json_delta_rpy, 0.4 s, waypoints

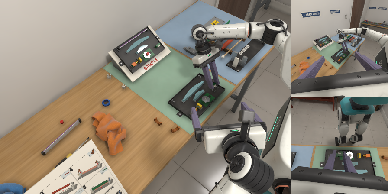R 405 -279 83, -53 17 -83, 30 95 0, 29. L 307 74 391, 44 -75 -50, -82 -56 13, 128. Base. Camera 267 499 963, 34 -49 -80, -84 -54 -2

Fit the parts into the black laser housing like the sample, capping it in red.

{"right": {"position": {"x": -8.2, "y": -32.9, "z": -23.2}, "rotation": {"roll": -0.3, "pitch": 0.3, "yaw": 6.9}, "grip": 0.18}, "left": {"position": {"x": 0.1, "y": 0.1, "z": 0.0}}, "base": {"forward": 0.1, "left": 0.0, "turn_left": 0.0}}
